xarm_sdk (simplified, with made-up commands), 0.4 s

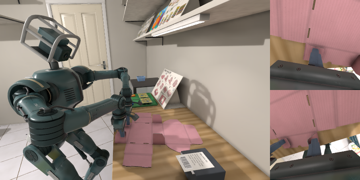R 420 -106 57, 0 18 -98, 2 -98 -18, 0. L 416 68 20, 0 -6 -100, 3 -100 6, 0. Base. Camera 591 -708 500, -14 94 -30, 99 14 -5
right.set_servo_cartesian([419.8, -106.1, 56.8, -169.7, 0.0, 1.1])
right.set_gripper_position(0)
left.set_servo_cartesian([415.7, 68.2, 20.3, 176.5, 0.1, 1.8])
left.set_gripper_position(0)
base.move(0.0, 0.0, 0.0)

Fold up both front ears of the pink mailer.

right.set_servo_cartesian([420.2, -128.1, 66.6, -175.3, 0.3, 1.1])
right.set_gripper_position(1)
left.set_servo_cartesian([413.8, 104.6, 57.1, 171.8, 0.4, 1.8])
left.set_gripper_position(1)
base.move(0.1, 0.0, 0.0)
